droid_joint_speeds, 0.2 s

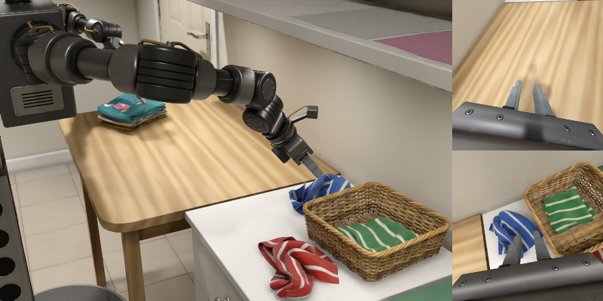R joints 101 68 -119 97 -39 -21 -58, 615 -527 139, 62 -10 -78, -16 -99 0, 24. L joints 69 68 -86 135 -39 -15 54, 425 213 132, 34 -61 -72, -94 -13 -33, 25. Torso joints 739. Camera -36 -1467 691, 37 83 -40, 91 -42 -2

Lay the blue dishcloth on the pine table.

[0.03, -0.13, -0.07, 0.13, -0.11, -0.13, -0.44, 0.78, 0.00, 0.00, 0.00, 0.00, 0.00, 0.00, 0.00, 0.77, 0.000]
